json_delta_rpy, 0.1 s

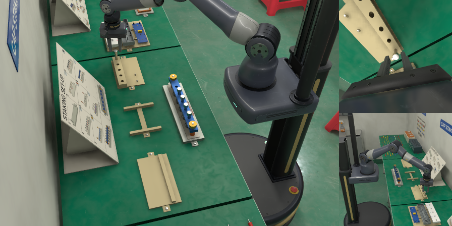R 572 -376 883, 1 -1 -100, 96 -27 1, 32. Base. Camera 698 1082 1925, -18 -68 -71, -97 25 0

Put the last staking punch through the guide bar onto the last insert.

{"arm": {"position": {"x": 0.5, "y": 0.0, "z": -4.4}}}
